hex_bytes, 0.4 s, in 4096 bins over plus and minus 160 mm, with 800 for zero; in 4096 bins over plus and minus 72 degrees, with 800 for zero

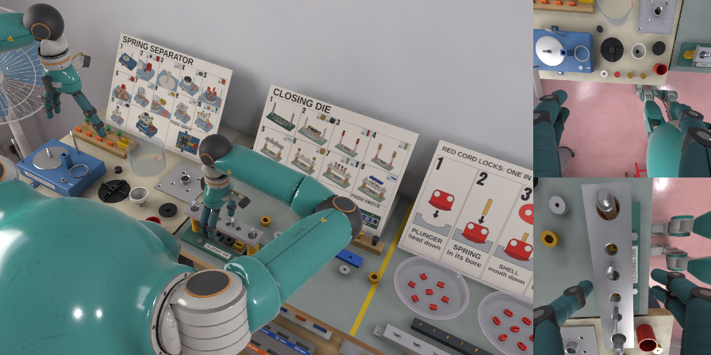R -89 894 746, 1 100 -1, -49 -1 -87, 71, tips 0 -45 146, 12 43 147, -12 43 147. L -416 666 852, 0 100 0, 87 0 -49, 126, tips 0 75 145, 12 -74 147, -12 -74 147. Base. Camera 1794, 2 70 71, 100 -3 0

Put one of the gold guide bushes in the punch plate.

8067F671380080080092580088280080077B80080077B800800800800800800800000800800800800800800800800800800800800
